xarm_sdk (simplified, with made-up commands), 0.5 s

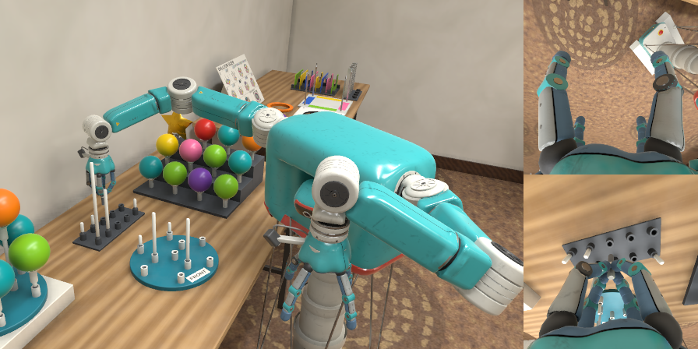R 459 -585 869, 0 0 -100, -88 48 0, 5, tips 0 -9 123, 10 0 123, 0 9 123, -8 0 123. L 439 331 1083, 0 0 -100, 0 -100 0, 126, tips 0 73 123, 73 0 123, 0 -73 123, -73 0 123. Base. Camera 934 735 1602, -59 -68 -43, -78 62 7
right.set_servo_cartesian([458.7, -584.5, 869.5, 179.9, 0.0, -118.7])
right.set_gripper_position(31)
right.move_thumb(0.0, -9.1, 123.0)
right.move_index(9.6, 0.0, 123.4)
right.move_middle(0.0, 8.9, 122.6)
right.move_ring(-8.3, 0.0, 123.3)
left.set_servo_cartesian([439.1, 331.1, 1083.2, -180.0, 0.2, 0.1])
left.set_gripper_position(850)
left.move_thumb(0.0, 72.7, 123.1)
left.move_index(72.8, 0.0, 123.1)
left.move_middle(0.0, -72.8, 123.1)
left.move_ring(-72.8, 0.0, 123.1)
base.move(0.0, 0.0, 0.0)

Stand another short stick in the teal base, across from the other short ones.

right.set_servo_cartesian([421.0, -528.2, 959.8, 180.1, 0.0, -117.8])
right.set_gripper_position(0)
right.move_thumb(0.0, 2.2, 116.5)
right.move_index(-8.8, 0.0, 112.5)
right.move_middle(0.0, -6.6, 112.6)
right.move_ring(9.2, 0.0, 112.7)
left.set_servo_cartesian([438.9, 331.3, 1083.3, -180.0, 0.2, 0.1])
base.move(0.2, 0.0, 0.0)
